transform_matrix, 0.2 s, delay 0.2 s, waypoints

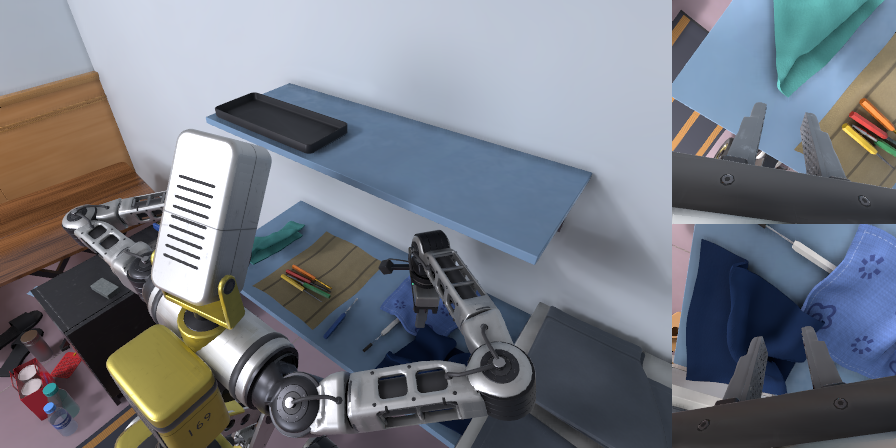R 409 -229 128, 0 0 -100, 80 60 0, 35. L 326 327 96, 33 -5 -94, 43 -88 20, 35. Base. Camera -152 -477 873, 59 51 -63, 64 -76 -3
right matrix: -0.597 0.802 -0.003 0.409 0.802 0.597 0.002 -0.229 0.003 -0.001 -1.000 0.128; gripper: 0.035
left matrix: 0.841 0.428 0.330 0.326 0.469 -0.881 -0.054 0.327 0.268 0.200 -0.943 0.096; gripper: 0.035
base: 0.000 0.000 0.000

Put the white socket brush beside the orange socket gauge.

right matrix: -0.690 0.724 -0.003 0.410 0.724 0.690 0.000 -0.215 0.002 -0.002 -1.000 0.125
left matrix: 0.934 0.217 0.282 0.321 0.232 -0.972 -0.022 0.323 0.270 0.086 -0.959 0.099
